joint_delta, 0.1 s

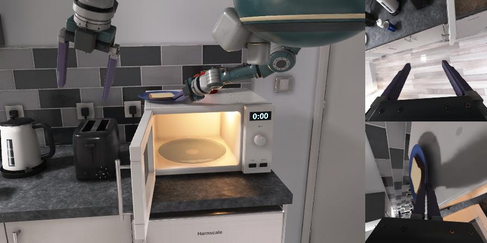R joints 31 18 -38 55 -31 -29 -15, 561 -249 1220, 88 -17 -43, -42 8 -90, 4. L joints 38 92 -43 130 74 -62 169, 329 306 1369, 44 -7 -89, -73 -61 -31, 80. Torso joints 967. Camera -242 681 1479, 62 -74 -27, -77 -64 -1

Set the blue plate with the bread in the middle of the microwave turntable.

R497499504503485502509496 L500499500500499500500500
